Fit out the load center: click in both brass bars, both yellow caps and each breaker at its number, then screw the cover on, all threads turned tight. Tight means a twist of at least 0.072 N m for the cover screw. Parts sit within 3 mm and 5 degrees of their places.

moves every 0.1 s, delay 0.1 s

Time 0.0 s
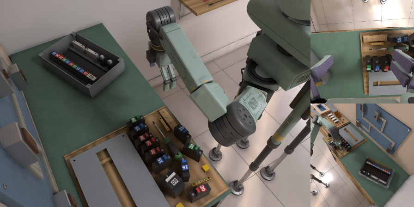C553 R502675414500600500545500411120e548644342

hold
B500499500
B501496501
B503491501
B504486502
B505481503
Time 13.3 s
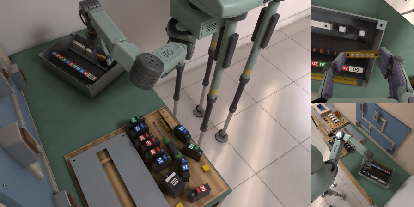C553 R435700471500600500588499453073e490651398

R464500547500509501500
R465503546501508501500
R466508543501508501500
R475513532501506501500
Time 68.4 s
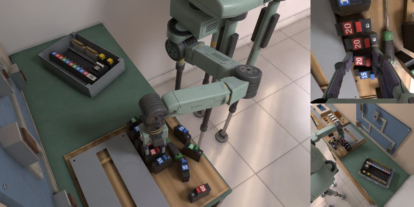C553 R496710359500600500594500534039e575666399

hold
hold
hold
R500495500
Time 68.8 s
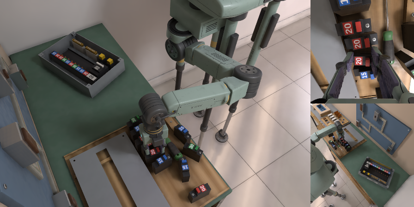C553 R496710359500600500594500534039e575666399

R500485500
R500470500
R500456500
R499451502
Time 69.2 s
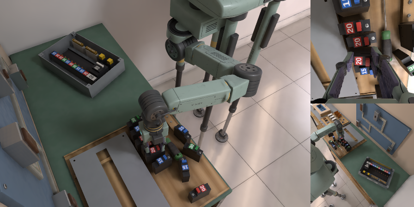C553 R496702359500600500594501534039e573661400

R496455506500499500500
R489468517500497500500
R479478531500495500500
R472487541500494499500
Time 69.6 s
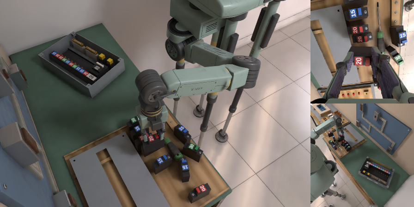C553 R494687362499600500593501536039e571654401

R468493547501494499500e486493495
R468498548501493500500e484499492
R468500548501493501500e480502489
R468501549500493500500e478498490
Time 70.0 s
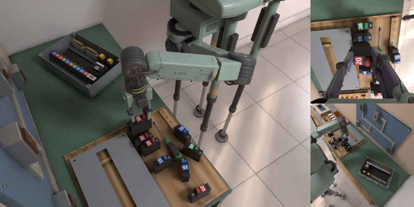C553 R482683380500600500590500544039e565650399

R468500548501493500500e475496490
R468500548501493500500e471496490
R468500547500494501500e466498489
R467500548500494501500e464493493
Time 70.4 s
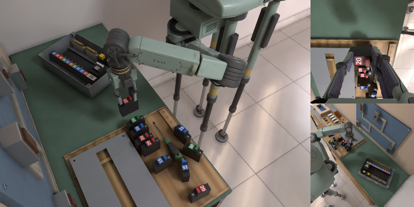C553 R469683399500600500585500553039e555649395

R468500548501493500500
R468500547501493500500e460488498
R467500549500493501500e453495495
R468500547500493501500e448503494
